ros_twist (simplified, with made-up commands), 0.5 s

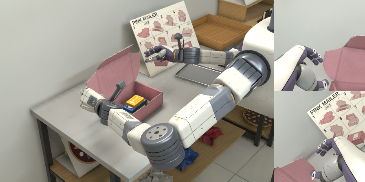R 625 -55 169, 72 58 -38, 62 -78 0, 46, tips 15 16 124, 23 78 125, 6 78 125, -10 40 66, -21 39 60. L 585 327 167, 45 -69 -57, -89 -30 -34, 47, tips 15 -16 124, 24 -77 126, 7 -78 125, -10 -40 66, -21 -39 59. Base. Camera -285 1171 967, 52 -66 -54, -78 -62 0

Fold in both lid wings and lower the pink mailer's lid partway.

right_twist: {linear: {x: 0.000, y: 0.000, z: 0.000}, angular: {x: 0.00, y: 0.00, z: 0.00}}
right_gripper: {position: 0.046}
right_thumb: {thumb_x: 0.000, thumb_y: 0.000, thumb_z: 0.000}
right_index: {index_x: 0.000, index_y: 0.000, index_z: 0.000}
right_middle: {middle_x: 0.000, middle_y: 0.000, middle_z: 0.000}
right_ring: {ring_x: 0.000, ring_y: 0.000, ring_z: 0.000}
right_little: {little_x: 0.000, little_y: 0.000, little_z: 0.000}
left_twist: {linear: {x: 0.034, y: 0.014, z: 0.004}, angular: {x: -0.40, y: 0.14, z: 0.55}}
left_gripper: {position: 0.047}
left_thumb: {thumb_x: 0.000, thumb_y: 0.000, thumb_z: 0.000}
left_index: {index_x: 0.000, index_y: 0.000, index_z: 0.000}
left_middle: {middle_x: 0.000, middle_y: 0.000, middle_z: 0.000}
left_ring: {ring_x: 0.000, ring_y: 0.000, ring_z: 0.000}
left_little: {little_x: 0.000, little_y: 0.000, little_z: 0.000}
cmd_vel: {linear: {x: 0.000, y: 0.000}, angular: {z: 0.000}}
